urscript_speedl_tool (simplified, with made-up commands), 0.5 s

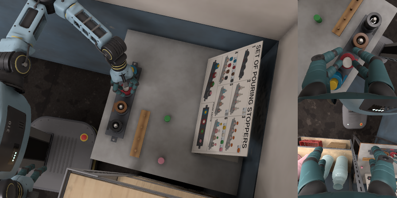R -350 947 -40, 0 100 0, 16 0 99, 112, tips 19 -66 131, 19 66 131, -19 66 131, -19 -66 131. L -98 1195 340, 13 91 -40, -95 0 -32, 21, tips 19 19 131, 19 -19 131, -19 -19 131, -19 19 131. Base. Camera 1295, -1 97 24, 100 1 0

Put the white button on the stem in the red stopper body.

right: speedl(in_tool([0.000, 0.000, 0.000, 0.00, 0.00, 0.00]), a=5)
right: rq_move(0)
right: set_thumb([0.000, 0.000, 0.000])
right: set_index([0.000, 0.000, 0.000])
right: set_middle([0.000, 0.000, 0.000])
right: set_ring([0.000, 0.000, 0.000])
left: speedl(in_tool([-0.014, 0.001, 0.022, 0.00, 0.00, 0.00]), a=5)
left: rq_move(207)
left: set_thumb([0.000, 0.000, 0.000])
left: set_index([0.000, 0.000, 0.000])
left: set_middle([0.000, 0.002, 0.000])
left: set_ring([0.000, 0.000, 0.000])
set_base([0.000, 0.000, 0.000])
